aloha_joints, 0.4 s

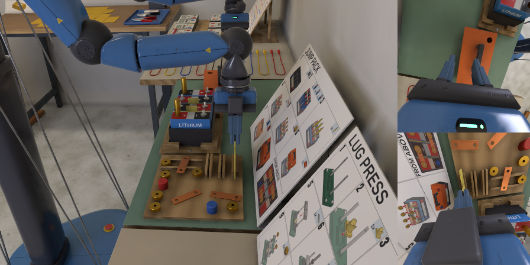R joints 2 26 68 -9 -94 93, 590 -267 101, -1 -15 -99, -100 9 0, 2. L joints 9 37 57 24 -98 81, 636 218 160, -2 -41 -91, -100 4 0, 40. Torso joints 843. Base. Camera 513 -1028 570, -1 86 -51, 100 -1 -4
[0.165, 0.645, 0.993, 0.415, -1.716, 1.414, 0.43, 0.033, 0.456, 1.180, -0.155, -1.641, 1.621, 0.02, 0.843, 0.000, 0.000, 0.000]

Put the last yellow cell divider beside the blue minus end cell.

[0.166, 0.645, 0.994, 0.415, -1.717, 1.413, 0.43, -0.027, 0.418, 1.467, -0.160, -1.865, 1.471, 0.00, 0.843, 0.000, 0.000, 0.000]
